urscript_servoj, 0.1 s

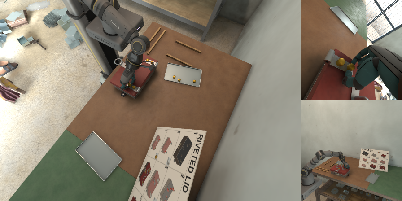R joints 73 40 59 93 -75 78 110, 417 -327 75, -1 -2 -100, -26 -97 2, 10, tips 14 23 90, 15 54 91, 5 37 56. Torso joints 501. Base. Camera 677 -536 702, -19 29 -94, 86 52 -1
servoj([1.2820, 0.6924, 1.0248, 1.6285, -1.3038, 1.3591, 1.9225])
rq_move(224)
set_thumb([0.014, 0.023, 0.090])
set_index([0.015, 0.054, 0.091])
set_middle([0.005, 0.037, 0.056])
set_torso([0.501])
set_base([0.000, 0.000, 0.0000])

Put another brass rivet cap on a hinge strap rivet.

servoj([1.2830, 0.6874, 1.0289, 1.6187, -1.2971, 1.3657, 1.9105])
rq_move(223)
set_thumb([0.015, 0.024, 0.089])
set_index([0.014, 0.055, 0.091])
